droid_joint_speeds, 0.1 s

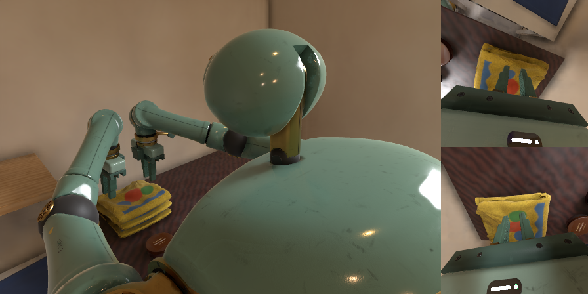R joints 96 5 -62 53 109 -128 -9, 650 -74 124, 16 1 -99, -98 -10 -16, 22. L joints 92 -2 -50 51 100 -142 12, 645 62 125, 17 9 -98, 98 12 18, 22. Torso joints 274. Base. Camera -72 265 487, 69 -64 -35, -70 -72 -6

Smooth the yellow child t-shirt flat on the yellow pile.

[-0.09, 0.00, 0.00, -0.04, -0.05, 0.05, -0.07, 0.80, -0.07, -0.02, -0.02, -0.08, 0.03, 0.00, 0.01, 0.82, 0.000, 0.000, 0.000, 0.00]
